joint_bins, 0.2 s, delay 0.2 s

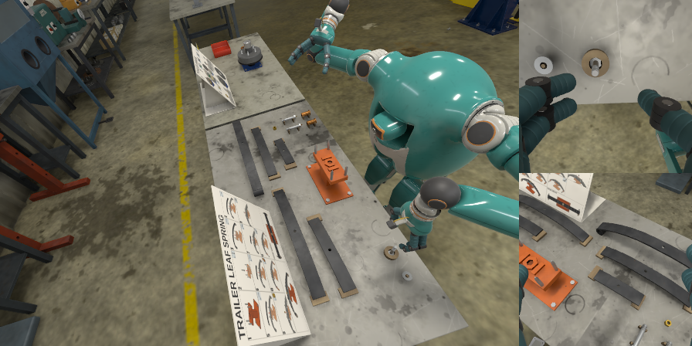R joints 28 79 67 142 -69 100 -59, 303 -301 405, 75 34 -57, 46 -88 8, 126, tips 0 -75 146, 12 74 147, -12 74 147. L joints 43 92 -16 133 -84 90 -47, 350 313 141, 4 -5 -100, -20 -98 5, 51, tips 0 36 145, 12 -32 146, -12 -32 146. Torso joints 441. Base. Camera 748 468 864, -13 -63 -77, -91 38 -17

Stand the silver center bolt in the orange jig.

128 128 128 128 128 128 128 255 128 128 128 128 128 128 128 128 128 127 127 126 129 124 128 130 117 128 128 128 128 128 128 128 128 128 128 128 128 128
